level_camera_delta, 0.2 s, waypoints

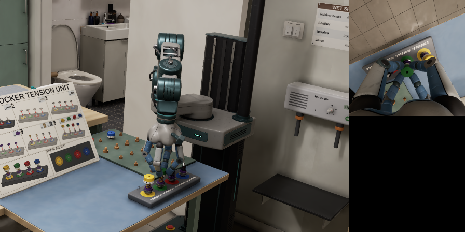R 15 634 1418, 0 100 0, -96 0 28, 26, tips 0 -22 157, 23 0 157, 0 23 157, -23 0 158. Base. Camera 722, 3 31 95, 100 -9 0

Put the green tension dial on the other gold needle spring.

R499500499500557500485t500505498i492500497m498490496r509499496 B500500500
